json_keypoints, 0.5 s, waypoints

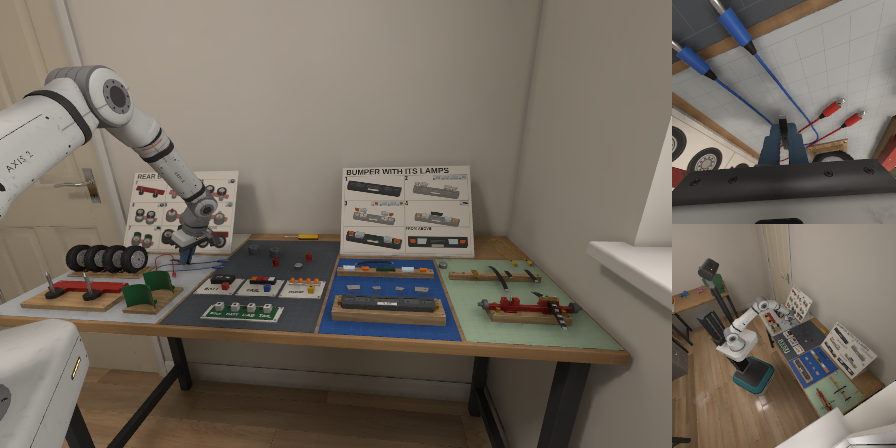R 335 602 26, -32 38 -87, -78 -63 1, 9. Base. Camera 366 -408 425, 42 85 -32, 89 -46 -4
{"arm": {"points": [373.5, 555.9, 130.4, 346.2, 610.7, 26.2, 323.7, 592.4, 26.5]}, "base": [0.0, 0.0, 0.000]}

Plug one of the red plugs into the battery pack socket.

{"arm": {"points": [414.0, 594.2, 131.9, 371.7, 638.3, 28.2, 359.4, 622.5, 28.4]}}
